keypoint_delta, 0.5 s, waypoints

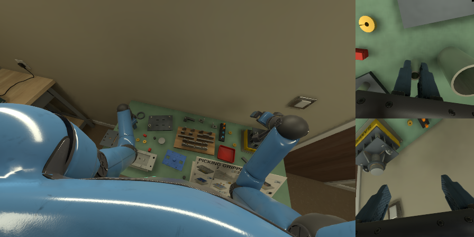R 405 518 307, 26 79 56, -77 -18 61, 94. L -338 862 465, 0 100 0, -81 0 58, 17. Base. Camera 902, 0 85 53, 100 0 0

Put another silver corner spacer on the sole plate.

R500500500 L515445500506499497492499505 B500500500
